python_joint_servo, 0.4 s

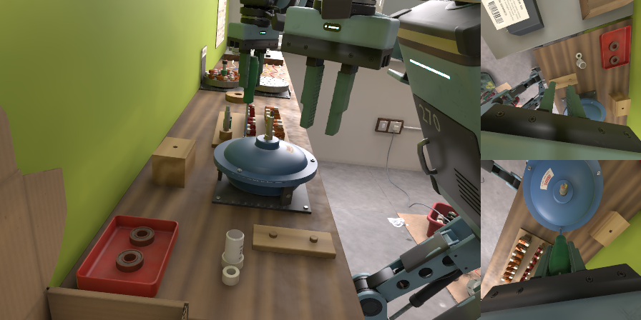R joints 133 32 -88 101 -77 96 -67, 492 -124 211, 0 0 -100, 69 72 0, 27. L joints 155 60 -102 122 -65 97 122, 399 268 258, 1 -1 -100, 87 -50 1, 22. Torso joints 374. Base. Camera 484 689 387, 1 -91 -42, -99 -5 9
right.servo_j([2.326, 0.551, -1.544, 1.754, -1.335, 1.680, -1.162])
right.gripper.move(0.027)
left.servo_j([2.711, 1.040, -1.772, 2.125, -1.130, 1.687, 2.129])
left.gripper.move(0.022)
torso.move(0.374)
base.move(0.000, 0.000, 0.000)

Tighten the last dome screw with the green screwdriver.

right.servo_j([2.371, 0.556, -1.615, 1.760, -1.303, 1.625, -0.241])
right.gripper.move(0.000)
left.servo_j([2.710, 1.039, -1.773, 2.123, -1.131, 1.686, 2.128])
